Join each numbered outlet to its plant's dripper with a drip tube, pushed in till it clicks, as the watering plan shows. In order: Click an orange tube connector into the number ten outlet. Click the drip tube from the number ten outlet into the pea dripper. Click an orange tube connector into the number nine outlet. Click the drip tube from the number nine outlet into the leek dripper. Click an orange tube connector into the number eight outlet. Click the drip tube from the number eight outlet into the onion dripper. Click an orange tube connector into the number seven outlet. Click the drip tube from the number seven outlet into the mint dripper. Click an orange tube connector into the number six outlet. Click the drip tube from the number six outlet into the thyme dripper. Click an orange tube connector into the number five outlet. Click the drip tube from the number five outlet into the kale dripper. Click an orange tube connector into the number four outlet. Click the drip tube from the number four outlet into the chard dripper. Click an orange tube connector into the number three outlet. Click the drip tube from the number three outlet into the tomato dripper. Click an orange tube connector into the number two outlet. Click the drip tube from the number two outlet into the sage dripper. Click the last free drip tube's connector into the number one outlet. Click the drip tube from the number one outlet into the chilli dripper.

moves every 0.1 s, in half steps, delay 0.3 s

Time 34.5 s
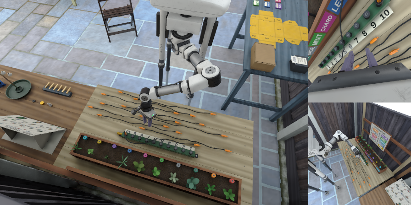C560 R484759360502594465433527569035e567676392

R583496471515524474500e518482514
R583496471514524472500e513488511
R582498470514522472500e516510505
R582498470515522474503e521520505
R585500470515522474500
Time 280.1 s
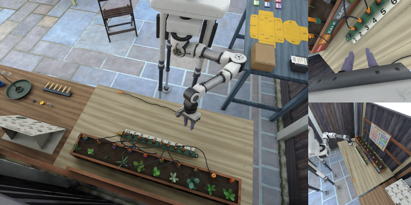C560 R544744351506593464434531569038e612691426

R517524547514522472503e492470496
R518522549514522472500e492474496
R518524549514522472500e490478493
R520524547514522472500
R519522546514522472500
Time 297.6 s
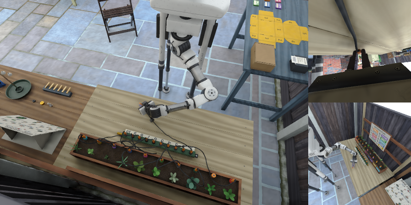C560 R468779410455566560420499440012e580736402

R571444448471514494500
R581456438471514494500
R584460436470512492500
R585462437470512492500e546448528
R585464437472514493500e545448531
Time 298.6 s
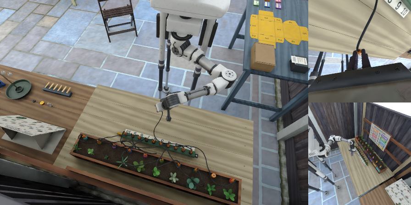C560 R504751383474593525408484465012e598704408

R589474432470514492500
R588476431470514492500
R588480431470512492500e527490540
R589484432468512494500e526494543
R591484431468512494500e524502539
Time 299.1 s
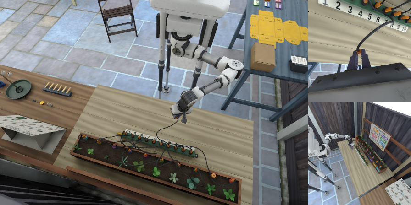C560 R529743365482598501403482482012e608697419

R590486429470512492500e522508536
R590492429470512492500e519514533
R591494431471512494500e518520531
R590492429471512494500e515520527
R583494427470512492500e511520519
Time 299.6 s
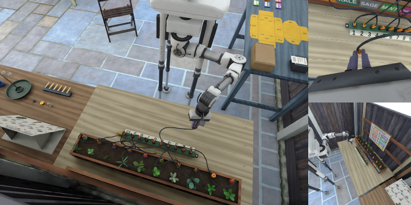C560 R553739346487596475401486498012e615697430

R572496422471512494500e503524508
R553498414474510495500e493520488
R533504409479508495500e482518466
R507510408485506496500e472516448
R491510410488504497500e467512445
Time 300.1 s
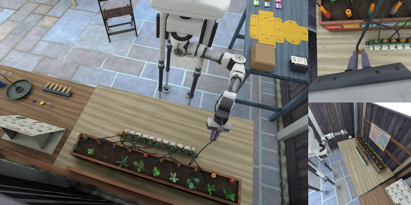C560 R576736326488587452401493513012e618703436

R481512413489504498500e462508441
R477512415492502499500e457506442
R477514415492502499500e452508438
R477512418492502499500e450508442
R480510433493502500500e455504449
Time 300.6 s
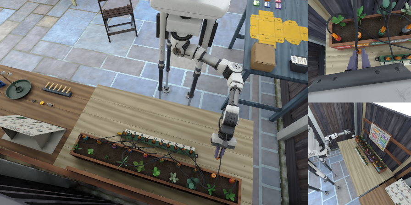C560 R577739302487580442402498519012e610706423

R483506450494502499500
R490504473
hold
hold
hold
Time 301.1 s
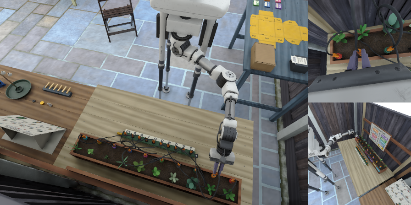C560 R572741284487577438402500521012e599707409

R498502501
R498504501
R498506501498500501500
R500508503
R500508503
R500508503500500503500
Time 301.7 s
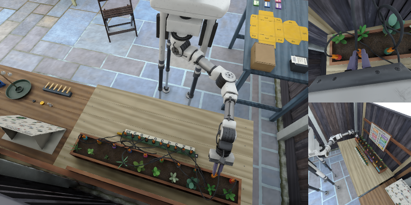C560 R572742284487577437402500521012e598708408

R498510501
R498510501
R498510501
R500510500502500499500
R500512500
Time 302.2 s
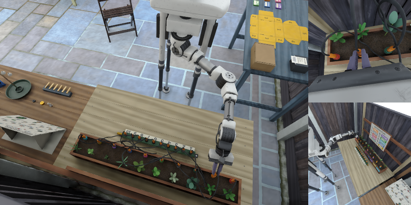C560 R572744284486576437402499521012e599710409

R500512500502500499500
R500518500
R500522500504500499500
R498526501
R498524504
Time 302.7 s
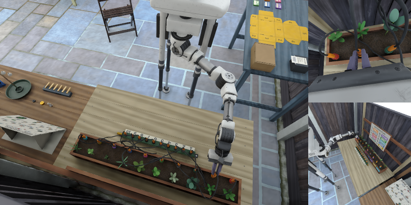C560 R572746284486576437402500521012e598711409

R500528503507500500500
R500532503
R498536504
R498540504
R498536504510500500500
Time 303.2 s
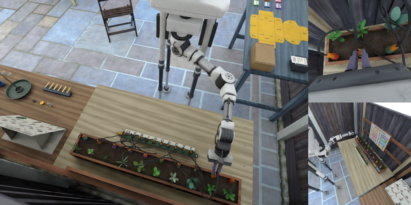C560 R572747284487576436402500520012e598712409

R498542504512500499500
R498546504e492502493
R498552504
R500506497500500500500
hold
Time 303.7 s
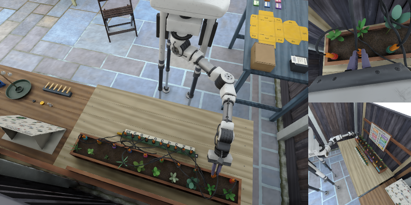C560 R572748284487576436402500520012e598712409

hold
hold
hold
hold
R500502497
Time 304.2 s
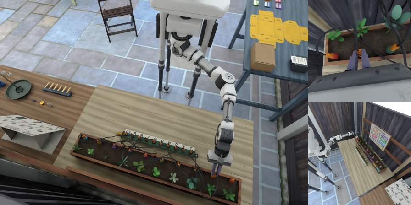C560 R572748284487576436402500520012e599712409

R500498497
hold
R500498497500500500500
hold
hold
R500498497500500500514
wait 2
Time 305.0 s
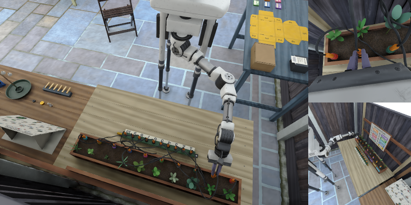C560 R572748284487576437402500520012e598712409

hold
hold
hold
hold
hold
R503498510
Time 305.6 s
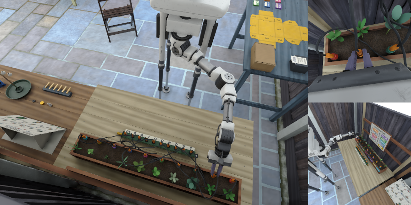C560 R572748284487577437402500521025e598711409

R507496530
R509494550
R514490567
R518488579
R519488587e553502575
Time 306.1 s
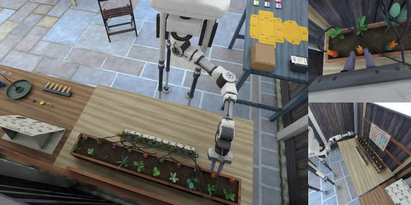C560 R573747288487576437402500520026e600712411

R520488592500500500500e551498579
R521488593e546500583
R524486594
R529482590
R532480588e530502585
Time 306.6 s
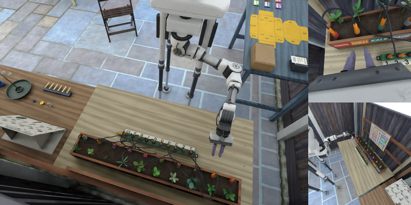C560 R578744311487576436402500520026e614713430

R535478586e525496585
R537478584e521494586
R537478577
R530480565
R523486548
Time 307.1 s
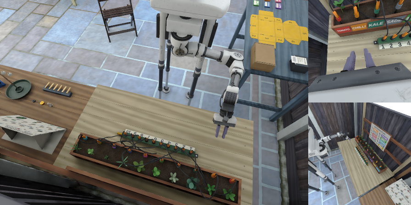C560 R586739335487576436402500520026e623714453

R513492528
R505498511
hold
hold
hold
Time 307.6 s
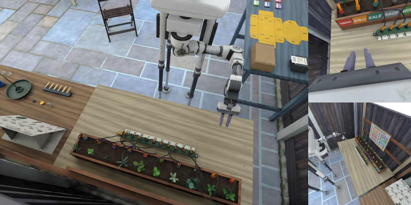C560 R592735348487576437402500520026e625714468

hold
hold
hold
hold
hold
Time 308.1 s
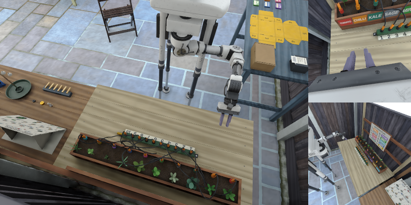C560 R592735348487576437402500520026e625714468

hold
hold
hold
hold
hold
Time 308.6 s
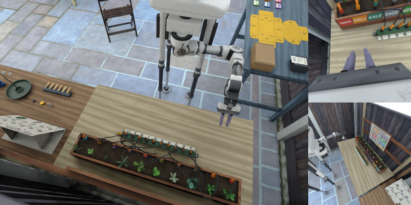C560 R592735348487576437402500520026e625714468

done
